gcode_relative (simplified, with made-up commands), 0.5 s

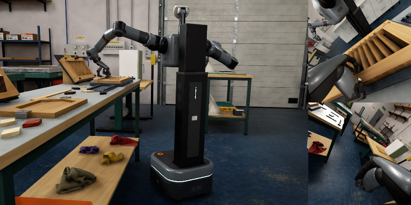R 397 -483 995, 1 1 -100, 87 49 1, 0, tips 16 41 123, 24 52 125, 6 50 124, -13 41 61. L 326 553 897, 9 5 -99, 33 94 8, 15, tips 17 -25 108, 26 -67 109, 6 -45 63, -14 -42 56. Base. Camera -1735 1073 1051, 89 -42 -17, -42 -91 2

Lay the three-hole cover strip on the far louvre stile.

T2 G91 G1 X-0.5 Y-0.4 Z-1.5 A0.0 B0.0 C0.0 S14.6
T2 M100 (thumb) -0.9 4.0 1.2
T2 M100 (index) 0.0 -6.3 1.7
